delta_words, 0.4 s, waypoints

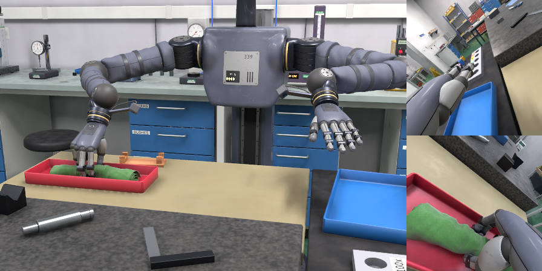R -295 419 1188, 0 100 -1, -31 -1 -95, 28, tips 14 26 124, 24 68 126, 6 70 125, -10 41 60, -22 40 55. L 279 327 1019, -1 95 -31, 3 31 95, 30, tips 55 -104 75, 27 -143 97, 5 -153 102, -18 -144 98, -40 -122 85. Base. Camera 1238, 0 26 97, 100 1 0

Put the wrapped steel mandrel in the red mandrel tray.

R up 27 tipaway 0 open 23t501487500i500512500m500510500r500500503l500500505 L right 0 open 1t500500500i500500500r500500500l500500500 B500500500
